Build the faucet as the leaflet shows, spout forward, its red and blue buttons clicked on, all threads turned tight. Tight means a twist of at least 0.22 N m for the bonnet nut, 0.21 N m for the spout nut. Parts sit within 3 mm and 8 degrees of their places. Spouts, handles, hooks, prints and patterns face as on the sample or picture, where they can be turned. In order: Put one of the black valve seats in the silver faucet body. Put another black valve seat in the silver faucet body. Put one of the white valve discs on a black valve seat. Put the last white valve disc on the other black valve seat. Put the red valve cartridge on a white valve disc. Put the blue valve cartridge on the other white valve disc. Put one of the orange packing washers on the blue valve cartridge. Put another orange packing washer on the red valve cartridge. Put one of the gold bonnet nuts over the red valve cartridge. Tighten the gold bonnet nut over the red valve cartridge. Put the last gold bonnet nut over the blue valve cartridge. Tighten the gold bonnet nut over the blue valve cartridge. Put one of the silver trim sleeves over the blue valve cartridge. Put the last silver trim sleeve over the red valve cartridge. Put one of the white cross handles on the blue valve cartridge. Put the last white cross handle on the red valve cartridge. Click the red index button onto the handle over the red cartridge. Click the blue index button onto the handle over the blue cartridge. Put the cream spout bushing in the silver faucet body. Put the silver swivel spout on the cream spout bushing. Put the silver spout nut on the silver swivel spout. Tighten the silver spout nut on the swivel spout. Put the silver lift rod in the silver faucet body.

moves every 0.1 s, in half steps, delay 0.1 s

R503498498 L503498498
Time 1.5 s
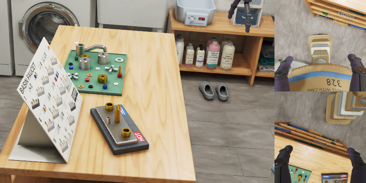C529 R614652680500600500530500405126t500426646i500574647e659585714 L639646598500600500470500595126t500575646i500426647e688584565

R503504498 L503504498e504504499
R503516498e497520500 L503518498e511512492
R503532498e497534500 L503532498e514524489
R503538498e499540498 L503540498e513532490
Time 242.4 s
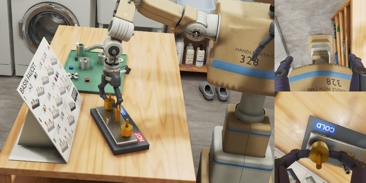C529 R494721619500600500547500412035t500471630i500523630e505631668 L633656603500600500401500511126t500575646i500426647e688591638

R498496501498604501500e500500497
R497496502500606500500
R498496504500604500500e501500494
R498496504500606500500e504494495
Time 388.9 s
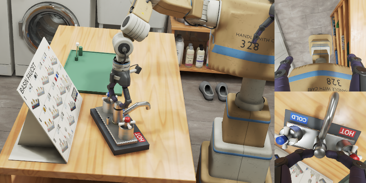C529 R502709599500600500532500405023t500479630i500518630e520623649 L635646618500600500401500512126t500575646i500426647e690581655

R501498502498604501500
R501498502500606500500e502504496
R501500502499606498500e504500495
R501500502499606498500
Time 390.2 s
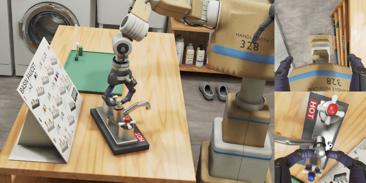C529 R502709599500600500419500441023t500479630i500518630e519625649 L634646618500600500401500512126t500575646i500426647e690581655

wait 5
Rt500508496
R504498502500498500500t500504498i500493497
R503500500498496501500t500499500i500500501
R503500500498492501500t500497500i500502500
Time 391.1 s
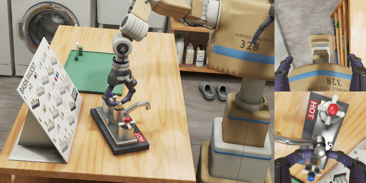C529 R502709599500600500420500440023t500478630i500518630e519625649 L635646618500600500401500512126t500575646i500426647e691581655

R502498503500490500500t500496500i500505500e506494495
R502498503500482500500t500495500i500507500e508492494
R502498503500470500500t500497500i500506500
R502496503500438500500t500499500i500503500
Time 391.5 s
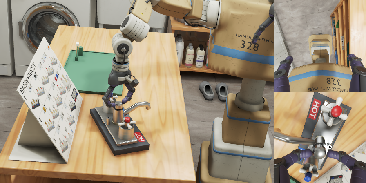C529 R502710599500600500434500425035t500473630i500525631e520623649 L635646618500600500401500512126t500575646i500426647e690581655

R504496502498406501500t500501500
R504496502498392501500
R502496503501390502500
R504496502501388502500
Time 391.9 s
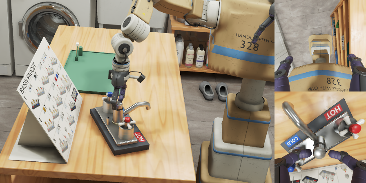C529 R502709599500600500508500400035t500474630i500525631e522620649 L635646618500600500401500512126t500575646i500426647e690581655

R504496502500386500500
R505496504500388500500
R504496505500388500500
R502496503500390500500
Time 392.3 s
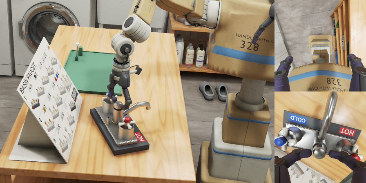C529 R502709599500600500579500439035t500474630i500525631e525616649 L635646618500600500401500512126t500575646i500426647e690581655

R502496503500390500500
R502496503500388500500e504500495
R502496503500388500500e496508498
R502496503498390501500
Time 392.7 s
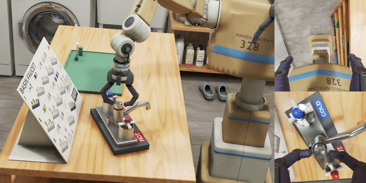C529 R502709599500600500600500507035t500474630i500525631e526615648 L635646618500600500401500512126t500575646i500426647e690581655

R502496503498388501500e502500496
R502496503501390502500e499506496
R502498503501386502500e499508496
R502498503500388500500e500504497
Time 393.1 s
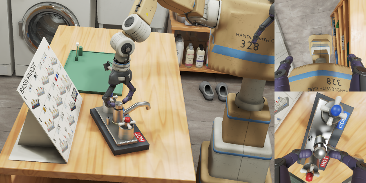C529 R502709599500600500562500579035t500474630i500525631e526614648 L635646618500600500401500512126t500575646i500426647e690581655

R502496503500388500500e500504497
R501494502500388500500
R501496502500388500500e502504496
R501496502498386501500e498506497
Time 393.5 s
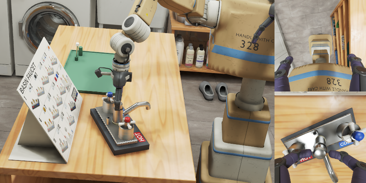C529 R502709599500600500472500596035t500474630i500525631e526614648 L635646618500600500401500512126t500575646i500426647e690581655

R501498504498388501500e498506497
R502496503500390500500e502504496
R503496500500388500500e502506493
R503496500500388500500
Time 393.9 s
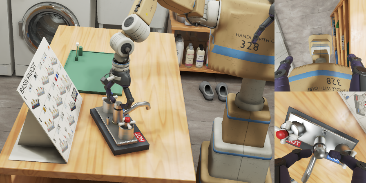C529 R502709599500600500410500544035t500474630i500525631e526614648 L635646618500600500401500512126t500575646i500426647e690581655

R501496502501394502500e510498490
R502496503498436501500
R502496503500476500500
R502496503500496500500
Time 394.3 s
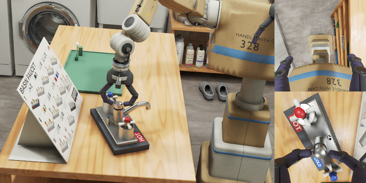C529 R502709599500600500400500506035t500474630i500525631e527613648 L635646618500600500401500512126t500575646i500426647e690581655

hold
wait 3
R501496502
R500498503
hold
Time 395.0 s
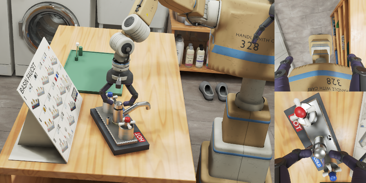C529 R501710599500600500400500506035t500474630i500525631e527613648 L635646618500600500401500512126t500575646i500426647e690581655

hold
hold
R504496502500502500500t500505500i500495500
R504496502500504500500
R502496503500506500500i500495500
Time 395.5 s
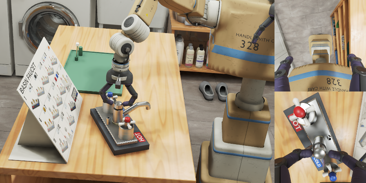C529 R502710599500600500400500507029t500477630i500522631e527613647 L635646618500600500401500512126t500575646i500426647e690581655

R501496502500510500500t500498500i500495500
R501496502500518500500i500495500
R502496503500530500500t500499499i500499500
R502496503500562500500t500504498i500495497
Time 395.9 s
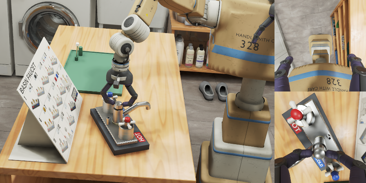C529 R501709599500600500402500521027t500475630i500519631e527614648 L634646618500600500401500512126t500575646i500426647e690581655

R504496502498592501500t500508497i500490495
R505496504498608501500t500510496i500487493
R505498504500612500500t500508497
R505498504500610500500t500509496i500486493
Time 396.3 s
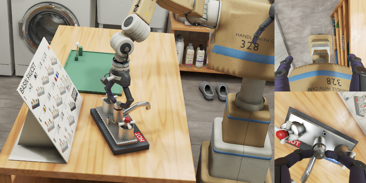C529 R501709599500600500442500582023t500478629i500518630e524616649 L634646618500600500401500512126t500575646i500426647e690581655

R504498502500610500500
R504498502500610500500e489526496
R504498502500612500500i500485493
R504498502500608500500
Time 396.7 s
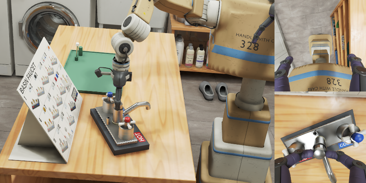C529 R502709599500600500531500595023t500478630i500518630e521620650 L635646618500600500401500512126t500575646i500426647e690581655

R504498499500608500500
R504498499500610500500
R503498500499610498500
R502498499500610500500e500508497
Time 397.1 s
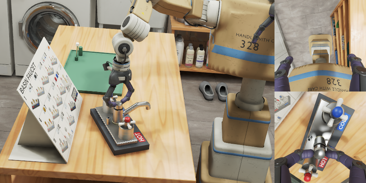C529 R502709599500600500591500542023t500479629i500518630e519623650 L635646618500600500401500512126t500575646i500426647e690581655

R502498499500610500500
R502498499498610501500e504500495
R502498499498610501500
R500498500500610500500e504504492
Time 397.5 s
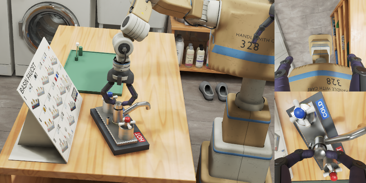C529 R502709599500600500592500462023t500479629i500518630e519623650 L635646618500600500401500512126t500575646i500426647e690581655

R499498498500610500500
R499498498500610500500e505502494
R498498501500612500500
R498498501498610501500e502500496
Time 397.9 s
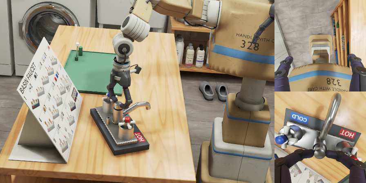C529 R502709599500600500545500411023t500479630i500518630e520624649 L635646618500600500401500512126t500575646i500426647e690581655

R498498501498610501500
R497498502500610500500e505500496
R497498502500614500500
R498496504498612501500e502500496
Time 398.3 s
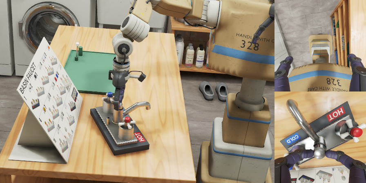C529 R502709598500600500456500410023t500478630i500518630e520624649 L635646618500600500401500512126t500575646i500426647e690581655

R498498504498604501500
R499498506500566500500
R501498504500524500500
hold
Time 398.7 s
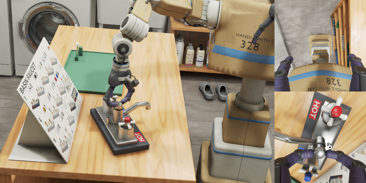C529 R502709598500600500424500435023t500478630i500518630e520624649 L635646618500600500401500512126t500575646i500426647e690581655

hold
Rt500507497i500489495
R501498504500496500500t500502499i500496498
R501498504500492500500t500499500i500501500
R501498504500488500500t500496500i500503500
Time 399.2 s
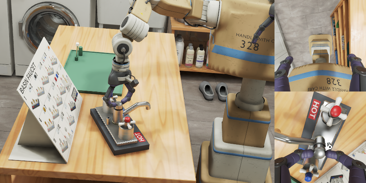C529 R502709598500600500426500433024t500478630i500518630e520624649 L635646618500600500401500512126t500575646i500426647e690581655

R501498504498480501500t500495500i500505500
R504496502498468501500t500495500i500507500
R504496502500438500500t500499500
R504496502500408500500i500503500
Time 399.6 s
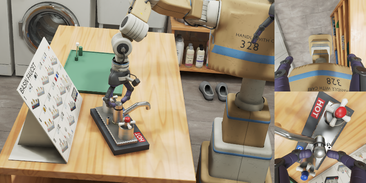C529 R501709599500600500440500420034t500473630i500523630e520623649 L634646618500600500401500512126t500575646i500426647e690581655

R504496502500392500500
R504496502501390502500
R504496502501390502500
R504496502500390500500
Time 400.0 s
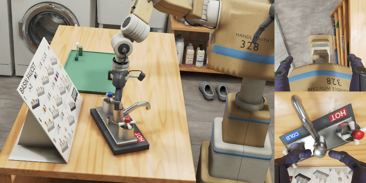C529 R502709599500600500525500403035t500474630i500525631e522619649 L635646618500600500401500512126t500575646i500426647e690581655

R502496503500390500500
R502496503500390500500
R504496505500390500500
R504496505500388500500
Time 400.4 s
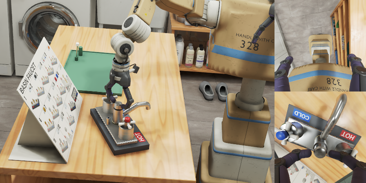C529 R502709599500600500588500452035t500474630i500525631e525616648 L635646618500600500401500512126t500575646i500426647e690581655

R504496502500390500500
R502496503500390500500e502502496
R502496503500390500500
R501498504500390500500e497506500
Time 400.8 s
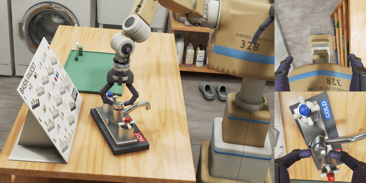C529 R502709599500600500595500532035t500474630i500525631e526614648 L635646618500600500401500512126t500575646i500426647e690581655

R502496503498390501500e497506500
R502496503500390500500e499506498
R502496503500390500500e501504494
R501496502500390500500e501504494
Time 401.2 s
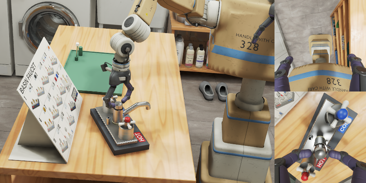C529 R502709599500600500549500587035t500474630i500525631e526614648 L635646618500600500401500512126t500575646i500426647e690581655

R501496502498390501500e502502496
R502496503498390501500e500504497
R502496503501390502500e501506494
R501496502501390502500
